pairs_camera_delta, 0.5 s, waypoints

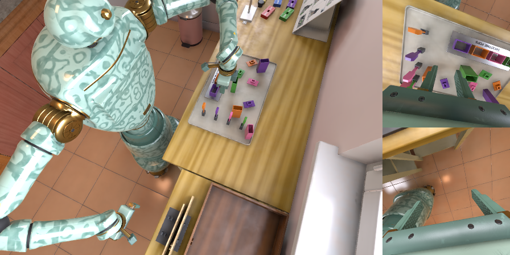R -261 390 838, 7 36 93, -44 84 -30, 110. L 144 -181 877, 6 35 94, 32 -90 31, 39. Base. Camera 1696, -7 -36 -93

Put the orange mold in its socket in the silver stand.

R: position x=+0 y=+0 z=+0 | L: position x=+69 y=+86 z=+12 rotation rx=-1.0 ry=-2.8 rz=-7.8 | base forward=+0 left=+0 turn_left=+0.0
